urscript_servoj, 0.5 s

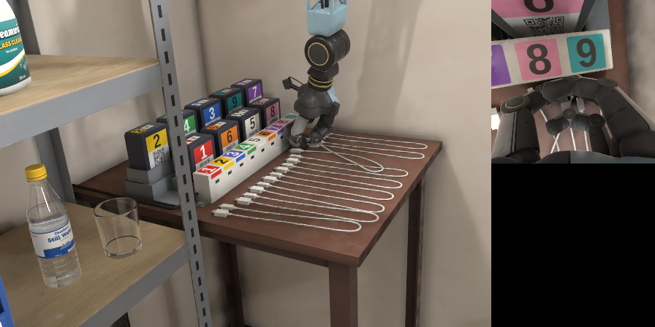R joints 29 77 -7 95 -17 -14 95, 642 -409 7, 30 -22 -93, -32 -94 12, 22, tips 0 -23 157, 30 -25 119, 0 22 160, -30 -25 119. Torso joints 821. Base. Camera 191 822 484, 43 -82 -37, -90 -43 -9
servoj([0.5111, 1.3453, -0.1171, 1.6503, -0.2912, -0.2438, 1.6545])
rq_move(218)
set_thumb([0.000, -0.023, 0.157])
set_index([0.030, -0.025, 0.119])
set_middle([0.000, 0.022, 0.160])
set_ring([-0.030, -0.025, 0.119])
set_torso([0.821])
set_base([0.000, 0.000, 0.0000])

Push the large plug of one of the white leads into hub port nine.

servoj([0.4991, 1.3500, -0.1268, 1.6492, -0.2821, -0.2482, 1.6552])
rq_move(239)
set_thumb([0.000, -0.025, 0.158])
set_index([0.030, -0.025, 0.120])
set_middle([0.000, 0.007, 0.155])
set_base([0.000, 0.000, -0.0006])
